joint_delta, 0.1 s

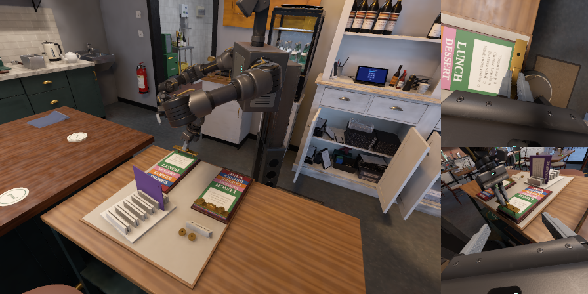R joints 59 35 -78 84 -44 36 -148, 506 -53 1004, -23 91 -35, 96 26 4, 110. L joints 78 24 -107 128 -70 -41 -26, 418 124 939, 28 -19 -94, -57 -82 0, 13. Torso joints 860. Base. Camera 405 1100 1546, -15 -84 -52, -99 14 6

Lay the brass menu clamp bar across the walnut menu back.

R500499501501500498501500 L490505500493509492483487 B500500500
